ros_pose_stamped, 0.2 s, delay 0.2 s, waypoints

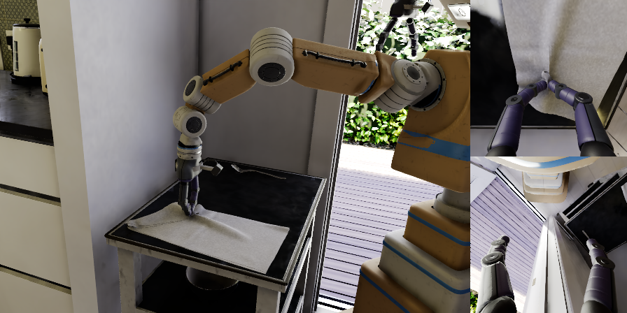R 281 45 1110, 0 0 -100, 0 100 0, 126, tips 0 -74 146, 0 74 147. L 269 686 708, 0 -1 -100, -74 68 0, 0, tips 0 7 146, 0 -9 147. Camera -581 973 1182, 85 -41 -34, -42 -91 5
right_pose: {position: {x: 0.2807, y: 0.0445, z: 1.1098}, orientation: {x: -0.001, y: 1.000, z: 0.000, w: 0.000}}
right_gripper: {position: 0.1261}
right_thumb: {thumb_x: 0.0000, thumb_y: -0.0744, thumb_z: 0.1461}
right_index: {index_x: 0.0000, index_y: 0.0736, index_z: 0.1467}
left_pose: {position: {x: 0.2692, y: 0.6865, z: 0.7084}, orientation: {x: 0.403, y: -0.915, z: 0.003, w: 0.002}}
left_gripper: {position: 0.0000}
left_thumb: {thumb_x: 0.0000, thumb_y: 0.0072, thumb_z: 0.1464}
left_index: {index_x: 0.0000, index_y: -0.0093, index_z: 0.1474}

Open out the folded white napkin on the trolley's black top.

right_pose: {position: {x: 0.2806, y: 0.0442, z: 1.1091}, orientation: {x: 0.000, y: 1.000, z: 0.000, w: -0.001}}
left_pose: {position: {x: 0.2662, y: 0.6840, z: 0.6973}, orientation: {x: 0.403, y: -0.915, z: 0.003, w: 0.001}}
left_gripper: {position: 0.0009}
left_thumb: {thumb_x: 0.0000, thumb_y: -0.0032, thumb_z: 0.1419}
left_index: {index_x: 0.0000, index_y: 0.0075, index_z: 0.1400}
